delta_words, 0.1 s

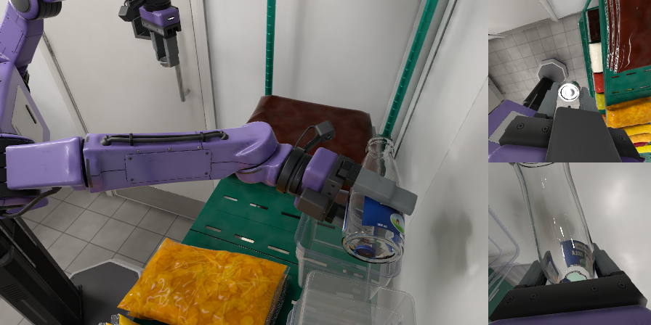R 184 347 265, 85 15 -50, 9 -99 -15, 75. L -204 355 788, 0 100 0, 70 0 -72, 42. Camera 1649, -2 68 74, 100 2 0

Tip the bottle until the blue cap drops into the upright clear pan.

R right 11 up 3 near 10 tipnear 8 tipleft 4 close 10 L left 2 up 1 away 1 tipaway 0 close 10
